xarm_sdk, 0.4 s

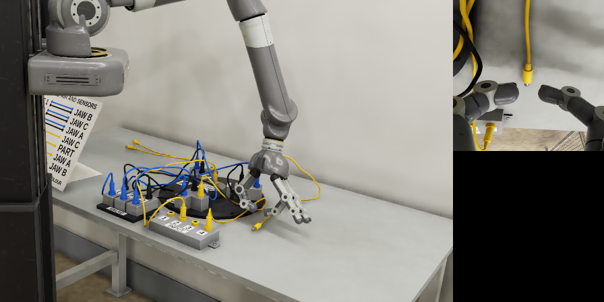R 527 23 45, -17 -27 -95, 80 -60 3, 22, tips 0 -24 158, 30 125 157, 0 22 160, -30 124 157. Base. Camera 249 -1306 636, 13 95 -30, 99 -11 6
arm.set_servo_cartesian([526.6, 22.9, 45.3, 178.4, 18.5, 52.9])
arm.set_gripper_position(125)
arm.move_thumb(0.0, -23.8, 157.7)
arm.move_index(30.3, 124.8, 156.9)
arm.move_middle(0.0, 22.0, 160.0)
arm.move_ring(-30.3, 124.5, 157.0)
base.move(0.0, 0.0, 0.0)

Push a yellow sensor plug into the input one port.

arm.set_servo_cartesian([528.7, 23.4, 6.6, 178.3, 18.4, 52.9])
arm.set_gripper_position(124)
arm.move_thumb(0.0, -23.9, 157.6)
arm.move_index(30.3, 124.8, 157.0)
arm.move_middle(0.0, 22.5, 159.5)
arm.move_ring(-30.3, 124.4, 157.4)
